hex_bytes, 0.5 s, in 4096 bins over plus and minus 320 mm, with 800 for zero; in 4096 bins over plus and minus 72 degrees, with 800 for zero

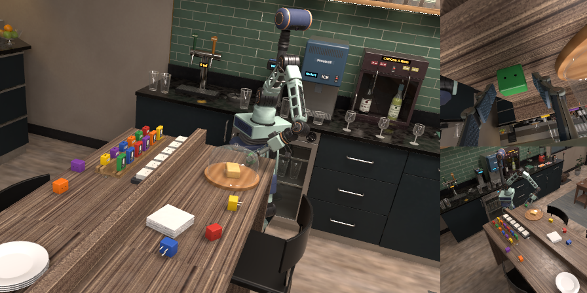R 263 802 1848, -65 70 30, -43 -1 -90, 74. Base. Camera 842, 5 39 92, 99 -12 0

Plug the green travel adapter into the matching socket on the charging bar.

8168018097FF726808C10800800800
